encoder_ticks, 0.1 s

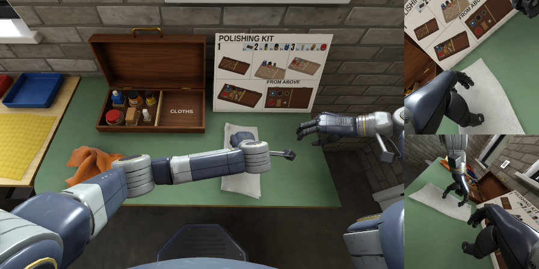R joints 85 50 -73 74 101 -89 -86, 421 -352 113, 11 27 -96, 34 89 29, 40, tips 15 19 124, 24 74 125, 7 75 125, -10 41 66, -22 39 60. L joints -19 40 -66 75 0 -85 80, 411 -152 35, 0 0 -100, -100 4 0, 68, tips 15 -5 124, 23 -88 125, 6 -88 125, -10 -40 66, -21 -39 59. Torso joints 630. Base. Head 0 59. Camera 101 -3 675, 52 0 -86, 0 -100 0
3011,2618,1218,2893,3199,1041,1066,40,15,19,124,24,74,125,7,75,125,-10,41,66,-22,39,60,1834,2500,1292,2897,2044,1083,2953,68,15,-5,124,23,-88,125,6,-88,125,-10,-40,66,-21,-39,59,630,0,0,2048,2048,2716

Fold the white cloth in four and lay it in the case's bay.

3011,2618,1218,2893,3199,1041,1066,40,15,19,124,24,74,125,7,75,125,-10,41,65,-22,39,59,1874,2479,1268,2917,2041,1127,2902,58,15,-11,124,23,-83,125,6,-83,125,-10,-40,66,-21,-39,59,630,0,0,2048,2047,2716
